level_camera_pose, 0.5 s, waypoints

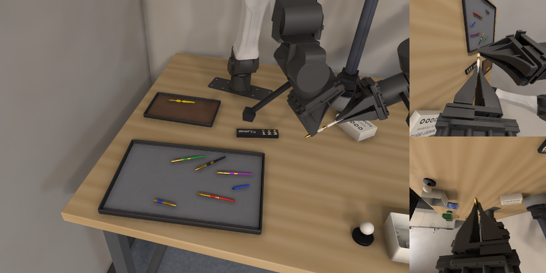R 226 474 582, 57 82 -3, -18 15 97, 5. L 290 454 596, -87 50 2, -47 -82 32, 3. Camera 1398, 0 64 77, 100 0 0
R556619395557582497482515597005 L573613399413550502453418532003

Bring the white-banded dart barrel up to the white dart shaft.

R556619395556583497482515597001 L573614399413549503452413513016
